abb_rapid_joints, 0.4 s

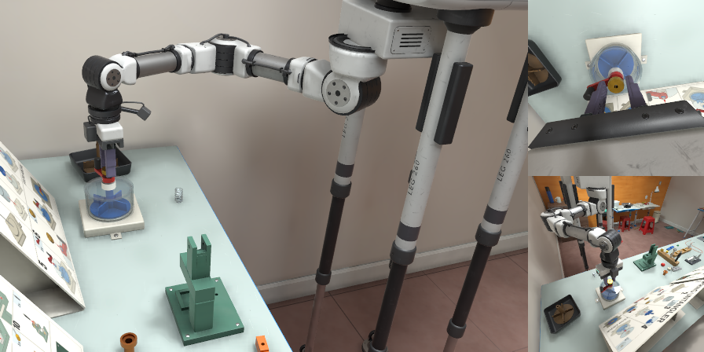R joints 62 88 -87 95 88 -93 -155, 765 -135 140, 1 0 -100, -14 99 0, 34. Torso joints 633. Base. Camera 870 985 743, -36 -80 -48, -93 36 8
MoveAbsJ [61.7,87.9,-86.6,94.5,88.1,-93.1,-155.2], vmax, fine, tool0;
g_MoveTo 34.2;
Set_torso [633.1];
Set_base [0.0,0.0,0.0];

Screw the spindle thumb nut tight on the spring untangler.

MoveAbsJ [61.7,87.8,-86.6,94.5,88.0,-93.1,-154.8], vmax, fine, tool0;
g_MoveTo 0.2;
Set_base [-0.1,0.1,0.0];
